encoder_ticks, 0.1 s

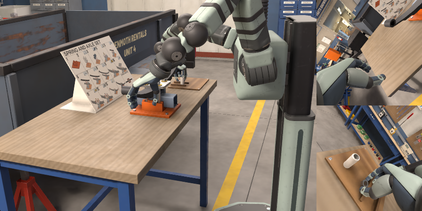R joints 111 22 -50 65 -65 -75 -163, 365 -505 821, -3 1 -100, -99 12 4, 11, tips 13 23 105, 13 55 105, 5 37 62, -8 34 55. L joints 168 10 -44 116 -36 -22 -37, 433 380 998, 0 0 -100, -97 25 0, 40, tips 37 -22 103, 17 -75 105, 6 -75 107, -11 -74 102. Torso joints 633. Base. Camera 278 1467 1388, 10 -94 -34, -99 -10 -3
3310,2294,1479,2784,1307,1192,188,11,13,23,105,13,55,105,5,37,62,-8,34,55,3956,2159,1545,3372,1636,1797,1622,40,37,-22,103,17,-75,105,6,-75,107,-11,-74,102,633,0,0,2048

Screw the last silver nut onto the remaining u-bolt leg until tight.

3308,2295,1480,2783,1307,1191,188,5,13,27,105,13,51,105,5,37,62,-8,34,55,3956,2159,1545,3373,1636,1797,1623,40,37,-22,103,16,-74,105,6,-74,107,-11,-75,103,633,0,0,2048
